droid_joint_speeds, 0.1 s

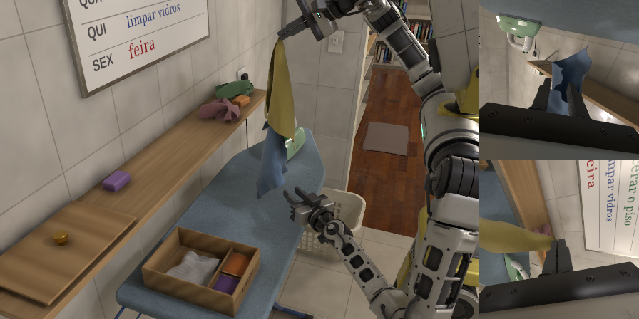R joints 135 21 -83 94 -103 98 -18, 471 -59 1429, 84 -8 -53, 53 -1 85, 1. L joints 5 31 -47 117 -29 -10 -127, 416 -5 988, 72 -70 0, 70 72 0, 28. Torso joints 485. Base. Camera 236 941 1653, 30 -81 -50, -94 -33 -2

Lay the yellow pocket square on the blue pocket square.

[0.00, 0.00, 0.00, 0.00, 0.00, 0.00, 0.00, 1.00, 0.00, -0.33, 0.08, -0.23, -0.13, 0.11, -0.04, 0.74, 0.000, 0.000, 0.000, 0.00]
